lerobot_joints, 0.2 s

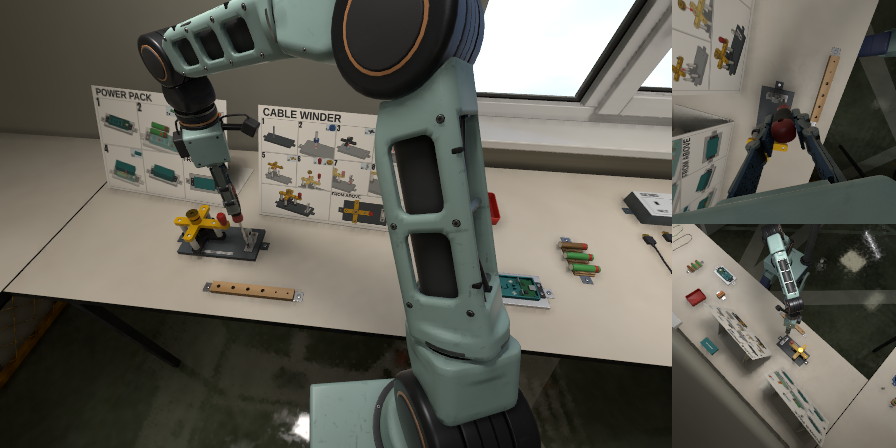R joints -10 33 42 84 -22 72 -53, 451 330 995, -1 0 -100, -96 -29 1, 30. Torso joints 295. Base. Camera -3 130 1427, 65 -4 -76, -6 -100 0
{"j1.pos": -9.6, "j2.pos": 33.5, "j3.pos": 42.2, "j4.pos": 83.7, "j5.pos": -22.5, "j6.pos": 71.9, "j7.pos": -53.0, "grip.pos": 22, "t1.pos": 294.7, "forward.pos": 0.0, "left.pos": 0.0, "turn_left.pos": 0.0}

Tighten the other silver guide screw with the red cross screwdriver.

{"j1.pos": -4.8, "j2.pos": 35.7, "j3.pos": 50.2, "j4.pos": 84.3, "j5.pos": -27.7, "j6.pos": 72.9, "j7.pos": -78.4, "grip.pos": 1, "t1.pos": 293.9, "forward.pos": 0.0, "left.pos": 0.0, "turn_left.pos": 0.0}
